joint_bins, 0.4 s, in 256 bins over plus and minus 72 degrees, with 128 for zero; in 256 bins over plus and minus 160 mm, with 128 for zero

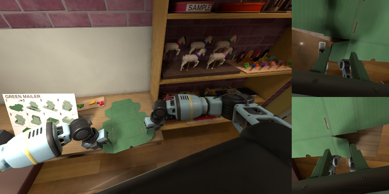R joints 80 43 -93 106 74 -65 63, 411 -149 55, 0 23 -97, 2 -97 -23, 42. L joints 80 39 -95 105 73 -65 68, 410 125 53, 0 -22 -97, 1 -97 22, 43. Torso joints 498. Base. Camera 117 -25 630, 71 -23 -66, -30 -95 0

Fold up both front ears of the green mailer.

122 124 133 124 137 147 120 92 120 124 135 125 133 146 121 93 127 128 128 128
